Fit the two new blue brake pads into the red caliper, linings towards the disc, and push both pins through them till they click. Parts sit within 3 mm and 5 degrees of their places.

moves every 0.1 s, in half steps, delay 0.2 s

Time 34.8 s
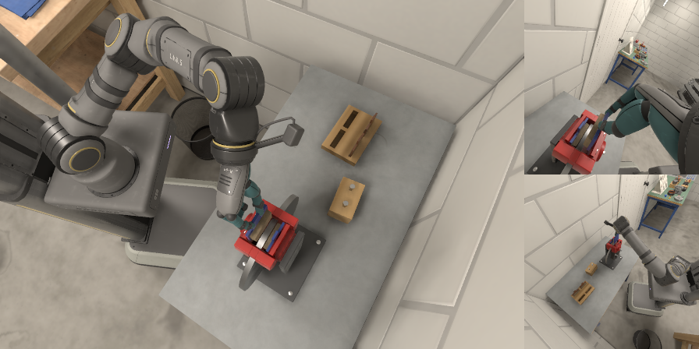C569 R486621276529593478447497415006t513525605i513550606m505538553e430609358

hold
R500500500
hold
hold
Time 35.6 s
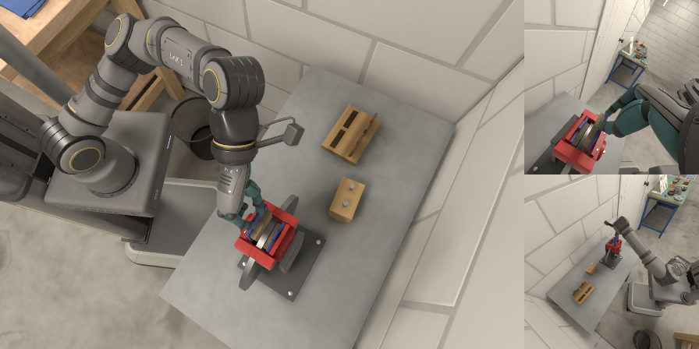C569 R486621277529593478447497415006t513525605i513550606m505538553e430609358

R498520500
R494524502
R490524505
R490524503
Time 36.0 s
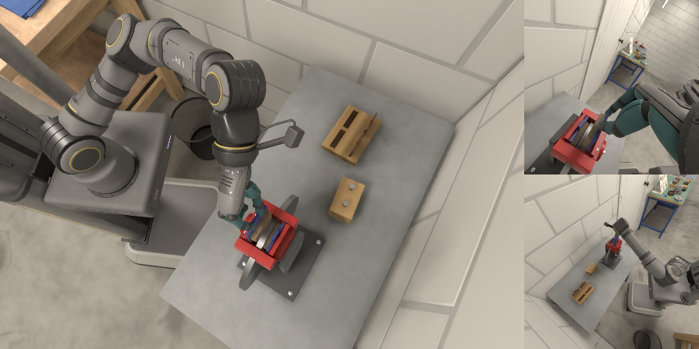C569 R486624277528593477447495415006t513525605i513550606m505538553e430611359

R494526502
R498528500
R500532500
R500534498
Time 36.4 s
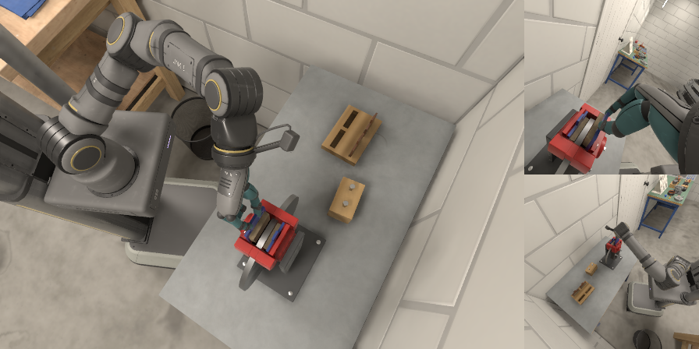C569 R485628277528593477447495415006t513525605i513550606m505538553e429612362

R500538498e504518508
R502534498e504518508
R500528498e504516506
R500518498
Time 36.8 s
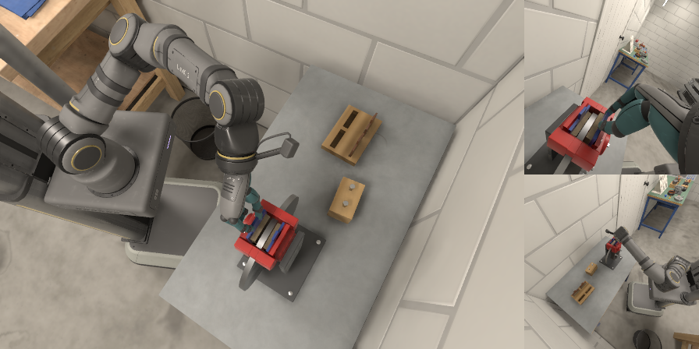C569 R485635277528593477447495415006t513525605i513550606m505538553e429615364

R500512498
hold
hold
hold
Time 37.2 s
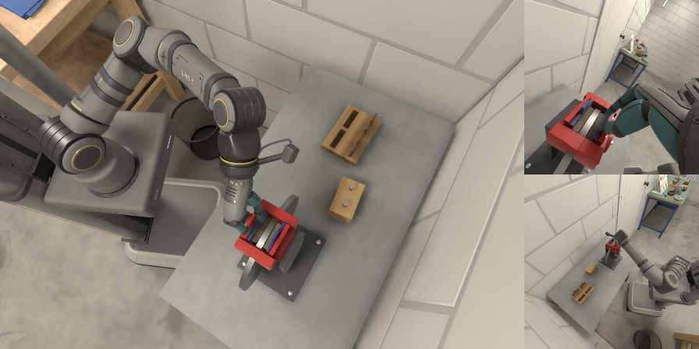C569 R485638277528593477447495415006t513525605i513550606m505538553e429617364

Rt500507498i501492498
R500498498t499500500i500499500
R500496498t500499500i500501500
R500492498t500498500i500501500
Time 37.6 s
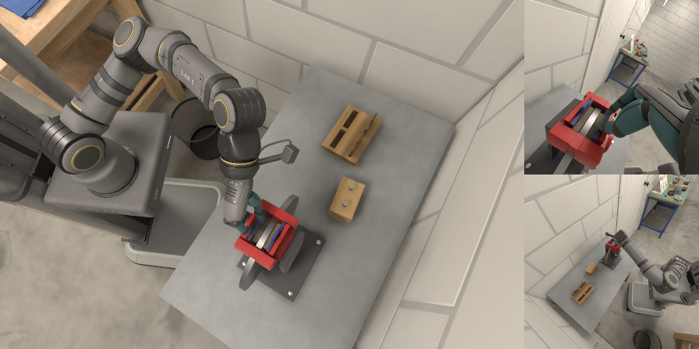C569 R485638277528593477447495415007t513525605i513551606m505538553e429617364

R500486498i500502500
R500478498t501498500i500502500
R500468498t500493500i500509499m500499503
R500460498t500494500i500508499m500498504
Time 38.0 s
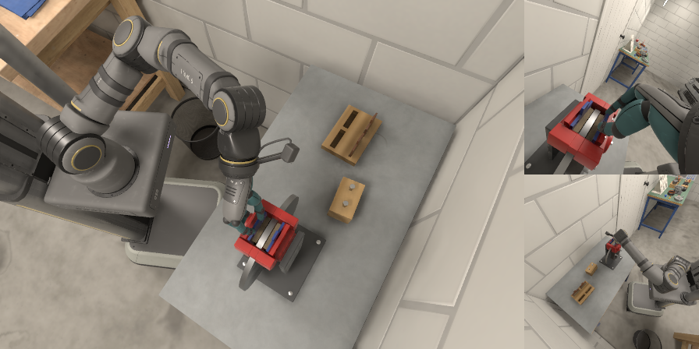C569 R485636277528593477447495415010t513522605i513553606m505538553e429616364

R500462498t500497500i500506499m500499506
R500470498i500502500m500500505
R500482498t500501500m500501505
hold
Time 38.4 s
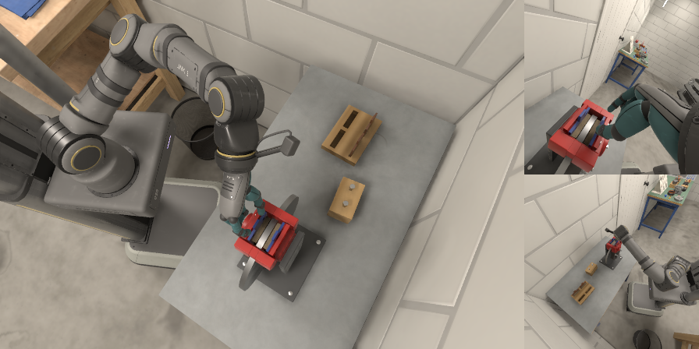C569 R485630277528593477447495415018t513517605i513561605m505536559e429613362

Ri500499500
Rm500500501
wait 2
Rt499497501i500504501m500500504
Rt499489501i501514501m499503518
Rt499479500i503522500m498521536
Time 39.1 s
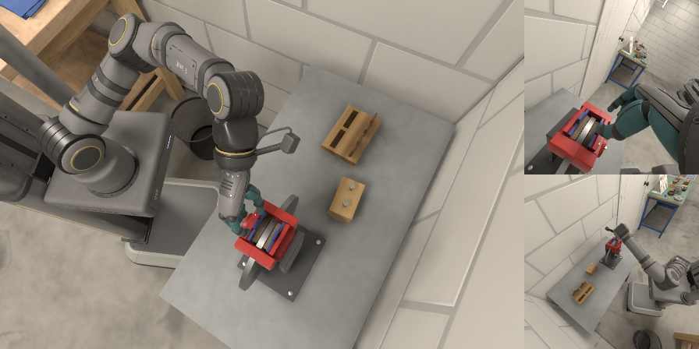C569 R485629277528593477447495415019t513518605i513561606m505536563e429613362

Rt500476498i505520499m499542538
Rt500481497i505515497m501549524
Ri504508498m502533507
Rm502518500
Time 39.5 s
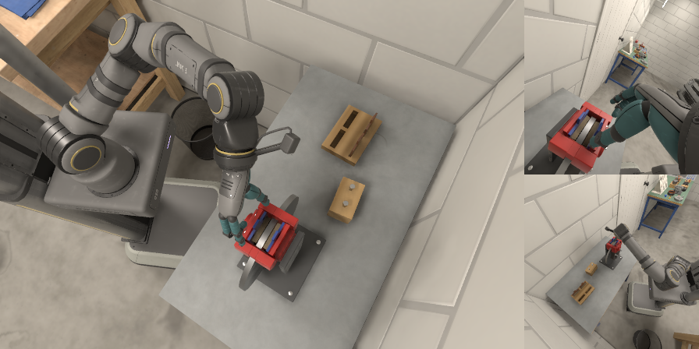C569 R485629277528593477447495415072t512494604i517585605m504572605e429613362

hold
hold
Rm500501500
hold
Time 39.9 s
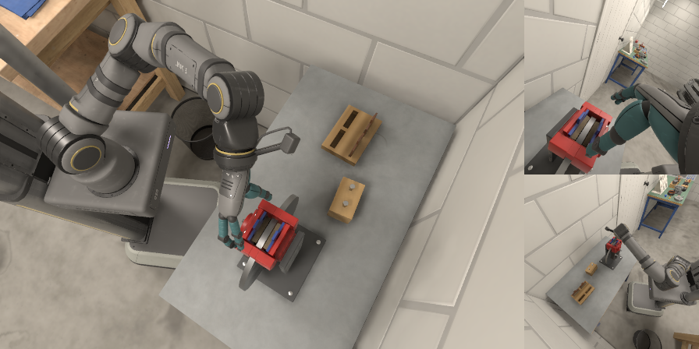C569 R485629277528593477447495415081t512490603i520589604m506590605e429613362

R502498498t500508502i500497501m500497500
R508490500t500514502i500492501m500492500
R522484505502496498500t500516501i500488501m500488500
R547492515502486498500t500512500i501489500m500488500
R573510524502474496500t500510500i501490500m500488500
R592534533502462496500t500511500i500490500m500488500
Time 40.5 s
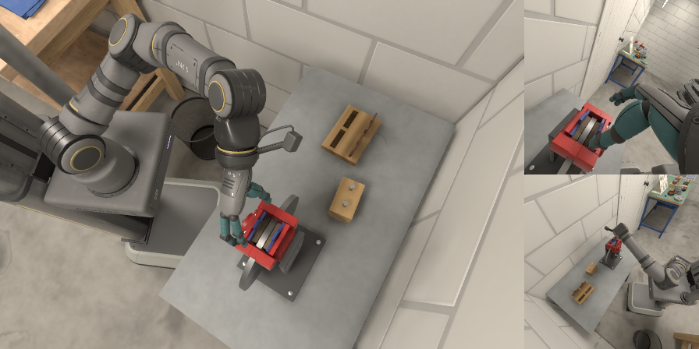C569 R486628278528593477447495415068t512501605i519581606m506582605e429612361

R600552537502454498500t500514500i500489500m500488500
R602564540502448502500i500489500m500488500e510514497
R600572541500446506500t500503500i500490500m500493500
R598580541497446510500t500502500m500495500
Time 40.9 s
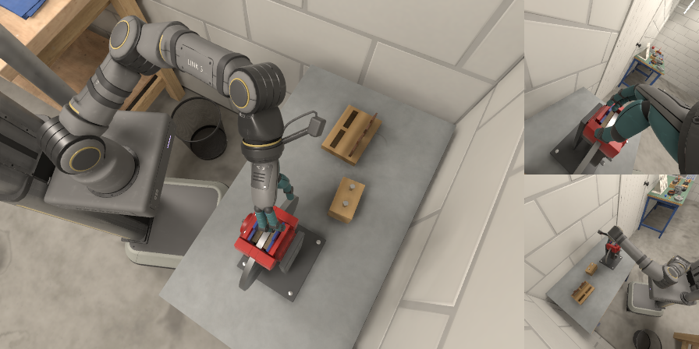C569 R503633284533593486468497405036t512517605i520566606m506566605e431613359

R594586543497446514500t501502499i500498499m500499499
R588590541497444520500t501508498i500497499m500497499
R582596540497444526500t500501500i500498500m500499500
R576602536496444530500t500504499i500496500m500497500
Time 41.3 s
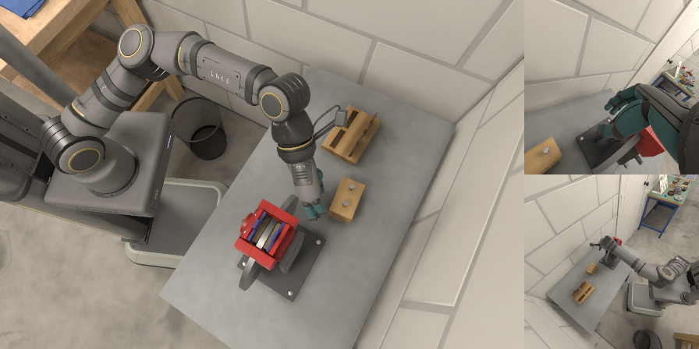C569 R520647292530595495500495400025t513521604i520558605m506560605e435617356

R568608534496446534500t501508498i499495499m500495499
R555606527496452534500t500498500i500501500m500499500
R539598520498460530500
R523578511499474520500m500502501
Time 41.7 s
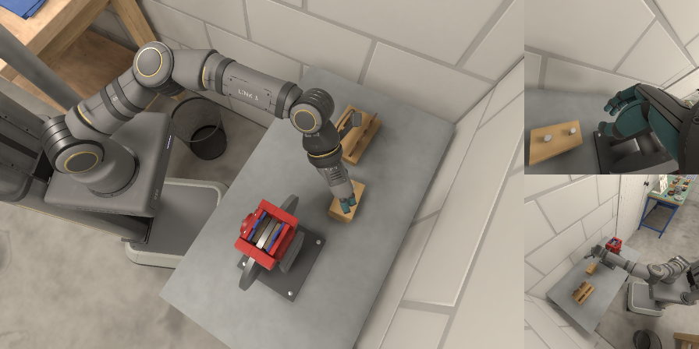C569 R532665298512599500533496406015t513527603i520554605m506556604e442623348

R512556505
R504530502i500501500
R500514498502498500500
hold
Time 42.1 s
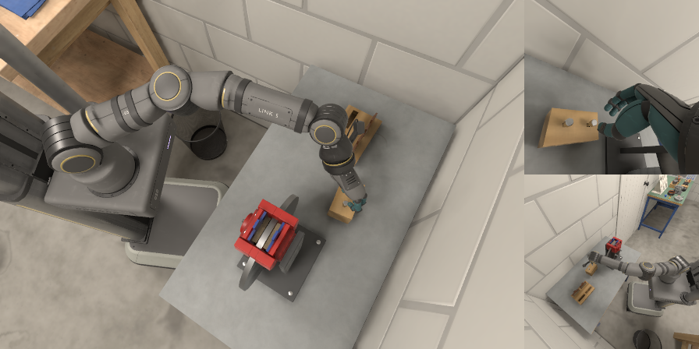C569 R536678301500600500547500412023t513522604i520557605m506557605e445629343

hold
R500498498500500500500
hold
hold
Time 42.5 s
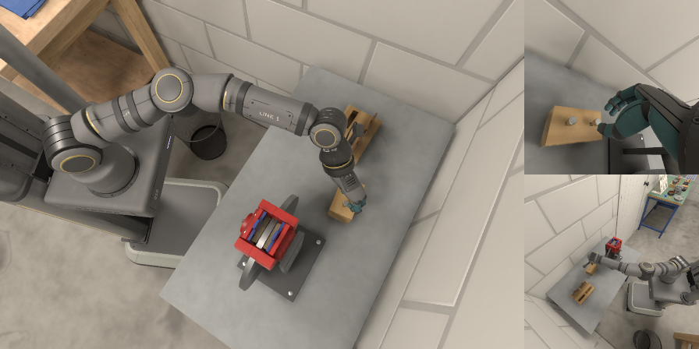C569 R536679301500600501548501412023t513521604i520558605m506557605e445629343

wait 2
R498510498e500512506
R498522496
R498536496498500500500
R500542496
R500538496
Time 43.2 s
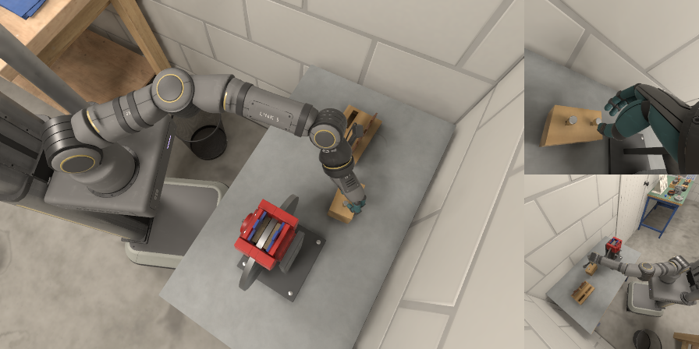C569 R536682300500600500548500412023t513521604i520558605m506557605e446631344

R500528498
R500514498
hold
hold
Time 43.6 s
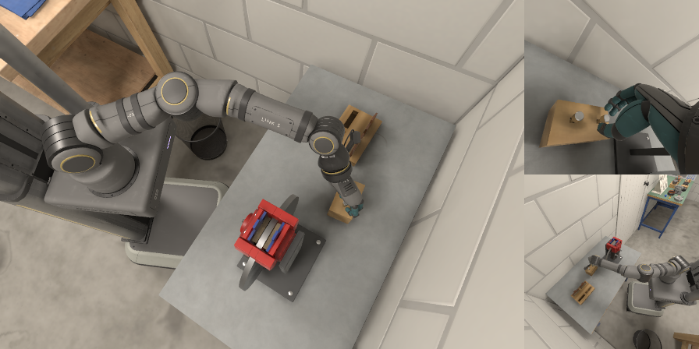C569 R536688300500600500548500412023t513521604i520558605m506557605e446634344

hold
R498500498t500501500i500498500m500497500
Rt500504500i500496500m500495500
Ri500495500m500495500
Rt500503501i500495500m500495500
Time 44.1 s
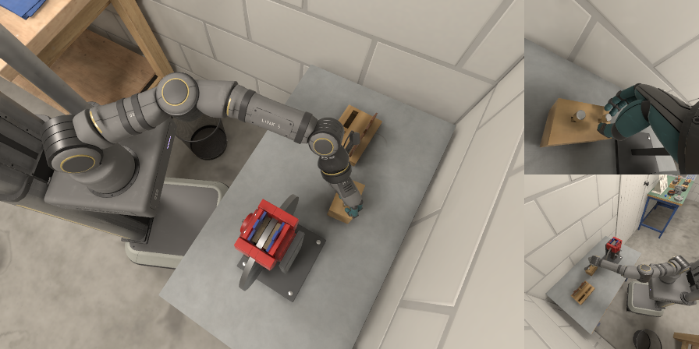C569 R536688300500600500548500412020t513522604i520556605m506555605e446634344

Rt500503501i500495500m500495500
Rt500503500i500495500m500495500
Rt500505500i500495500m500495500
Rt500505500i500495500m500495500
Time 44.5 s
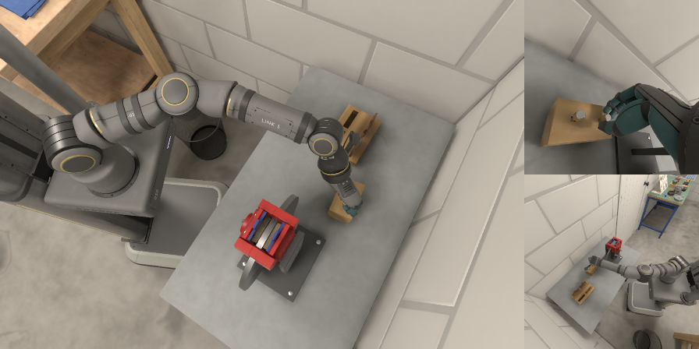C569 R536688300500600500548500412011t513526605i520550605m506549605e446634344

Rt499500500i500495500m500500499
Rt500503499i500499500m500498499
R500500500t500508498i499498499m499496498
Rt501510497i499498498m499494498
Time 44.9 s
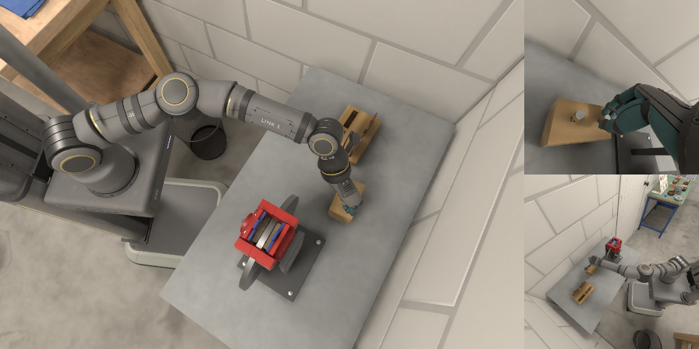C569 R536688300500600500548500412008t513527605i520546606m506548606e446634344

R500498500i499497498
R500486498t501509497i499496498
R500472498
R500454498
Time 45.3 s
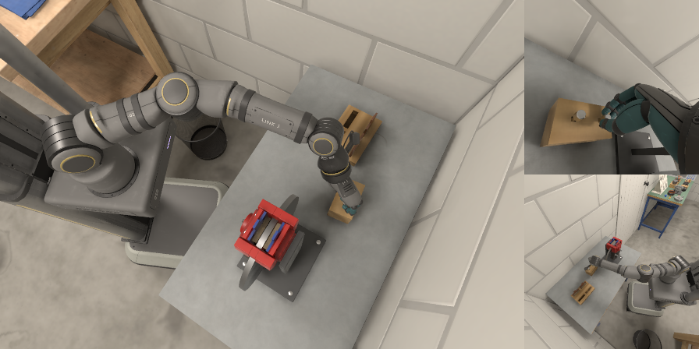C569 R536688300500600500548500412006t513529605i520547605m505547606e446633344

R500442500
R500426500
R498414500502502498500
R488402499502510492500
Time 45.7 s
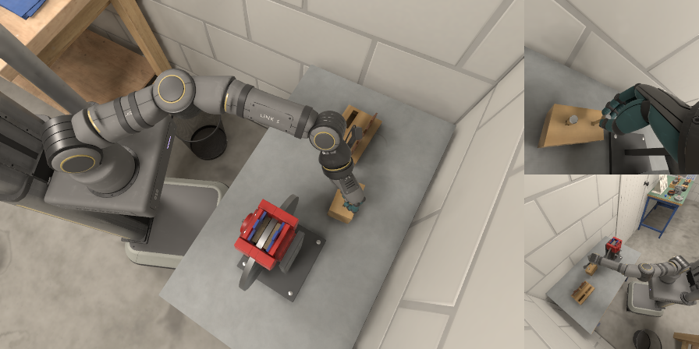C569 R536679300500600500548500412006t513529604i520547605m505547606e445629344

R476394503505520482500
R460396506508534470500e459450558
R448402507508546460500e446458575
R433410508509552452500e437468587
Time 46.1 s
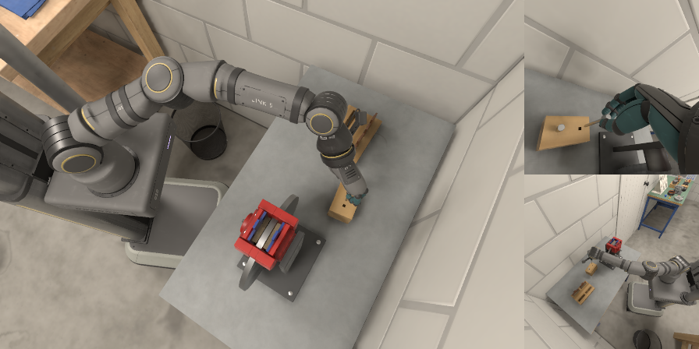C569 R533661301509600502539498408006t513529604i520547605m505547606e442620348

R425412510507556450500t500510497i499495498m500494497
R415414509505554448500t500511497m500493497
R411414509503554448500i499494499
R403416509501552446500t500512496
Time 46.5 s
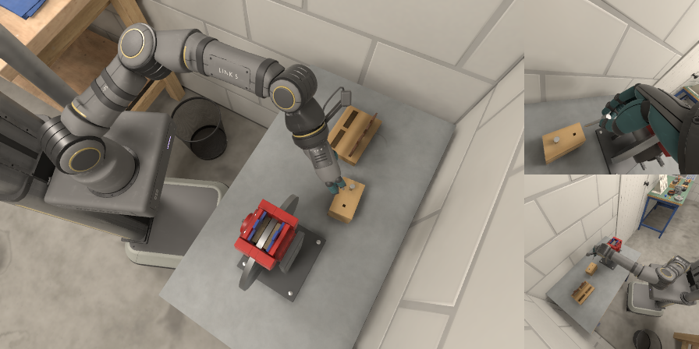C569 R522645302538592498507496400005t513529604i520546605m505547606e430615363

R399416509499550444500
R397418506497548442500
R396420504497544440500e425558562
R396422500497542438500
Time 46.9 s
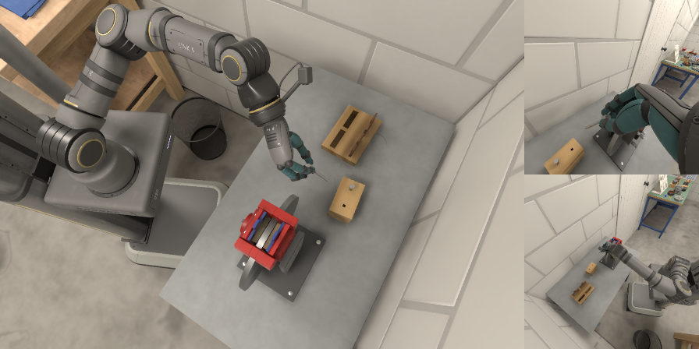C569 R505630304564575483476499403005t513529605i520546606m505547606e415618376

R394424500497540436500
R394428496498538434500
R396432494498534434500
R398436488500530432500
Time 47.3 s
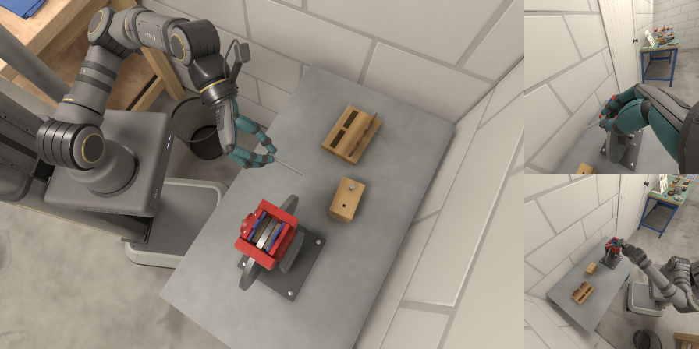C569 R487616304581546465455512411005t513529604i520546606m505547606e403629384

R403442485500528432500
R409454475501524440500
R424468466501518452500
R456492466500512470500
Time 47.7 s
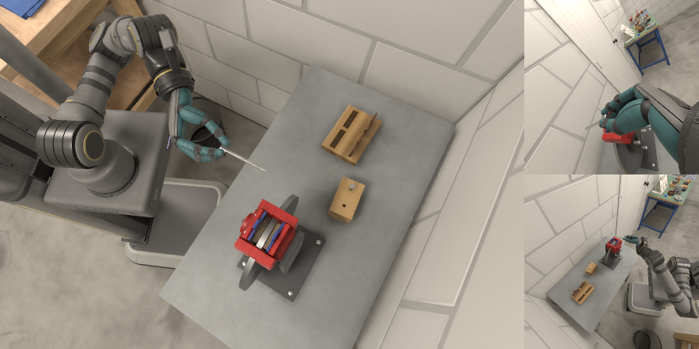C569 R470605301586512450449531420005t513529604i520546606m505547606e396641387

R486510471
R503514482t499508498i499496498m500495498
hold
R502502496
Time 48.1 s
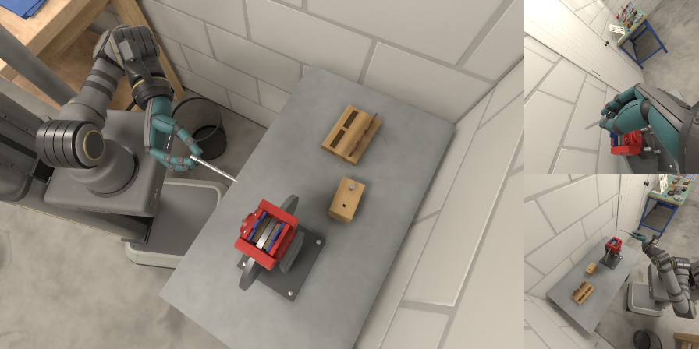C569 R465605296584501446450538422005t513529605i520546606m506547606e396645387

Rt500509497
hold
R502500498
hold
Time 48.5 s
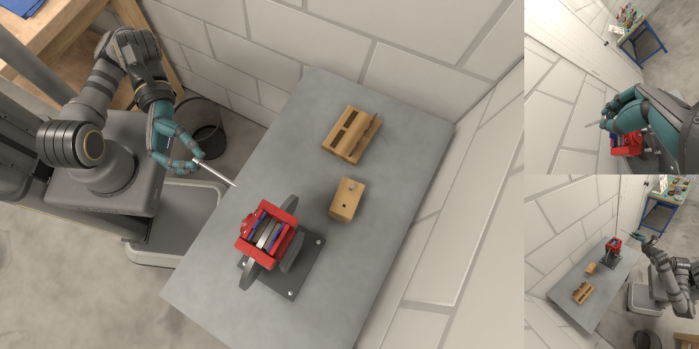C569 R465605296584501446450538422006t512528605i520546605m506547606e396645387

hold
R504500498
Rt502509498
hold
hold
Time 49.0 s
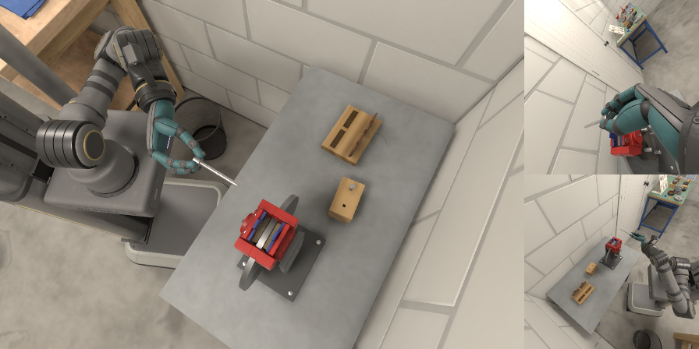C569 R465605296584501446450538422006t512528605i520546605m506547606e397645387

R500500496
R500506496e500506500
R500518496e500518500
R502534498e500536500
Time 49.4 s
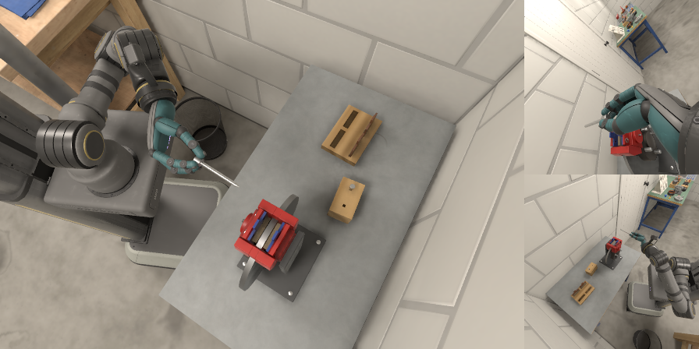C569 R465605296584501446450538422006t513528605i520546605m506547606e397646387

R502548498e498548500
R502552498e498550500
R500554498e496550500
R500548498e498548500
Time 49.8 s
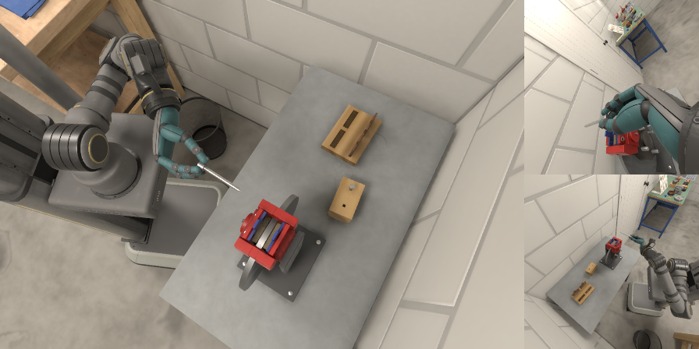C569 R465613296584501446450538422006t513528605i520546605m506547606e396653387

R500544498e500544500
R502544496e502544500
R502548496e502548500
R502546498e502548500
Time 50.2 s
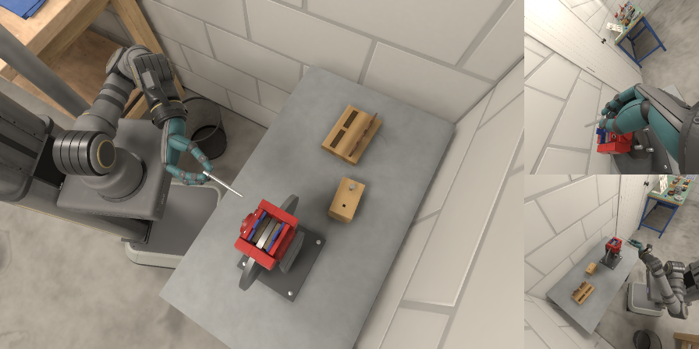C569 R465621296584501446450538422006t513528605i520546605m506547606e396661387

R500550498e500552500
R500550498e500550500
R500552498e500554500
R502552498e500552500
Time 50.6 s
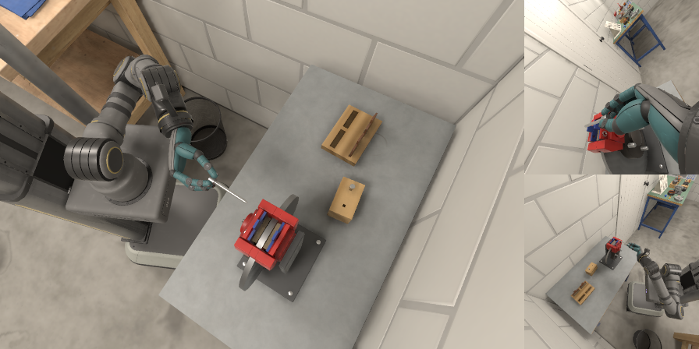C569 R465630296584501446450538422006t513528605i520546605m506547606e396670387

R502550498e500550500
R500548498e500548500
R500544498e502546500
R500536498e504542500
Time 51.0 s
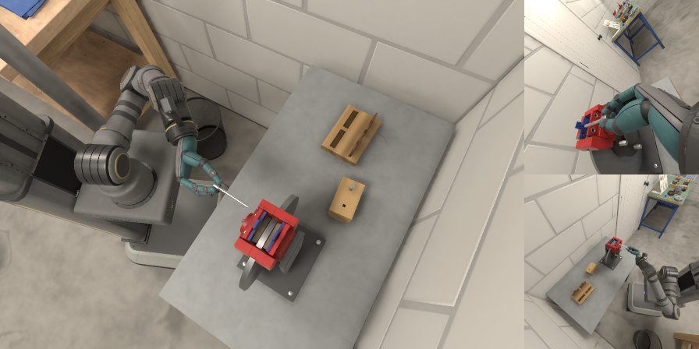C569 R465639296584501446450538422006t513528605i520546605m506547606e396679387

R502524496e504528500
hold
hold
R500502498
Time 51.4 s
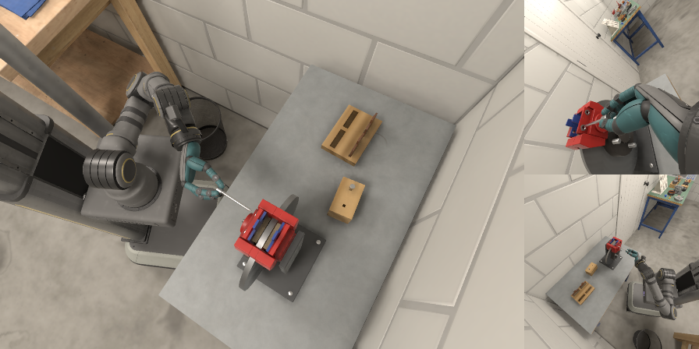C569 R465643296584501446450538422006t513528605i520546605m506547606e397684387

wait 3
Ri499497499m499494497
hold
hold
R504500492500496498500
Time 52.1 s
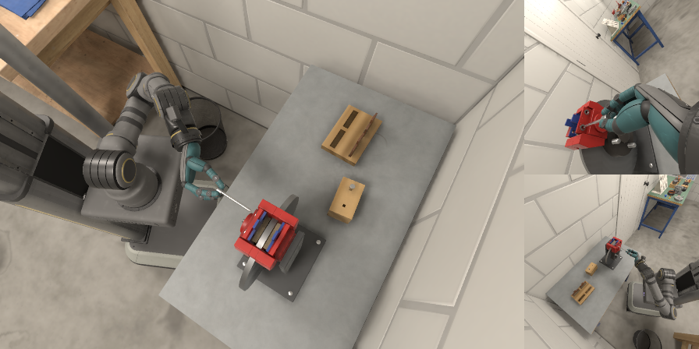C569 R465644296584501446450538422006t513528605i520546605m506547606e397684387

R509500486500492498500
R513500483
R517500485500494500500
R519500485
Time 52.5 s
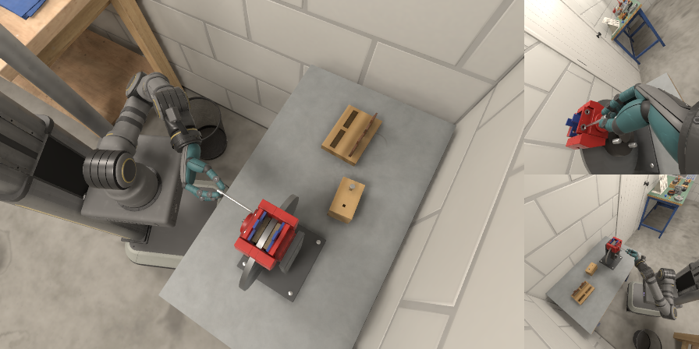C569 R466644295586500448452538421006t513528605i520546605m505547606e396682387

R523500485
R525500483
R529500482
R527500483
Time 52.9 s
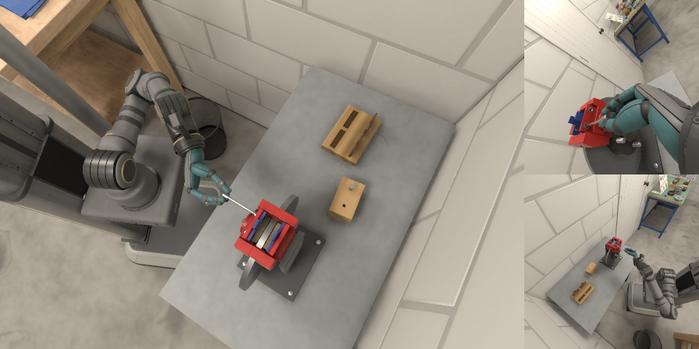C569 R469644293586500450453538420006t513528605i520546605m505547606e398680387

R523500485
R513500491
hold
Rt500510497
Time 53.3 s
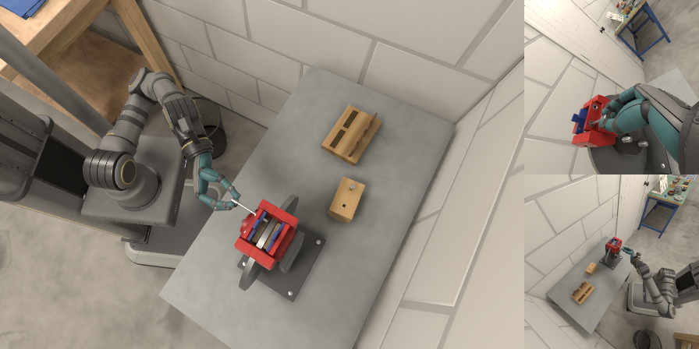C569 R474644290586500450453538420005t514528605i520546605m505547605e402678385

Rt500511496i499496498
Rt500512496i498495498
Rt500509497i499496499m500495498
Rt500503500i500499500m500498500
Rt500499500i501500500m500501500
Rt500499500i500501500m500501500
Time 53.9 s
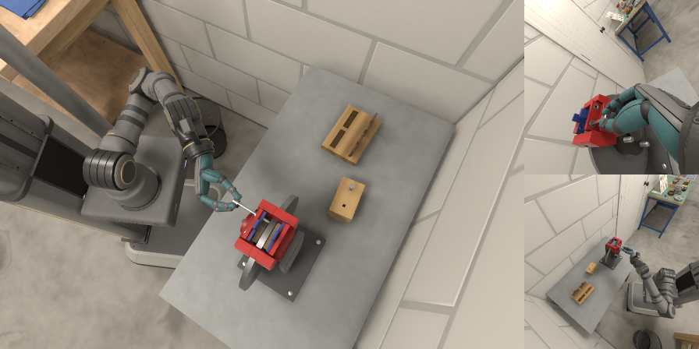C569 R474644290586500450453538420006t513528605i520546606m506547606e402677385

Rt500498500i500502500m500502500
Rt500498500i500503500m500503500
Rt500495500i500507500m500507500
Ri500507500m500507500
Rt500498500
